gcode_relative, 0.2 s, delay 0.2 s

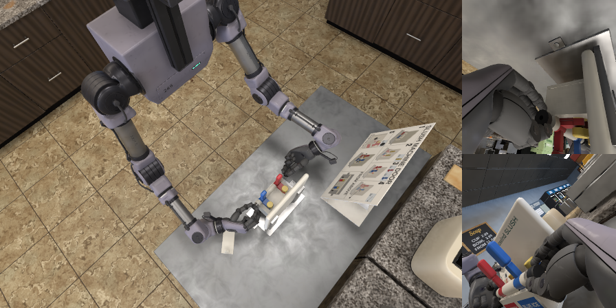R 480 -98 963, 0 100 0, 97 0 25, 17, tips 16 30 125, 22 61 126, 5 62 125, -12 43 56, -28 40 50. L 483 110 963, -4 -100 -1, 50 -3 86, 16, tips 16 -29 124, 22 -62 125, 5 -59 125, -12 -43 56, -28 -40 50. Base. Camera 640 -277 2010, -34 25 -91, 71 70 -7

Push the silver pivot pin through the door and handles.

T1 G91 G1 X-0.4 Y3.4 Z0.1 A0.0 B0.0 C0.0 S2.2
T1 M100 (thumb) -0.8 -2.0 0.6
T2 G91 G1 X0.0 Y0.0 Z0.0 A0.0 B0.0 C0.0 S1.8
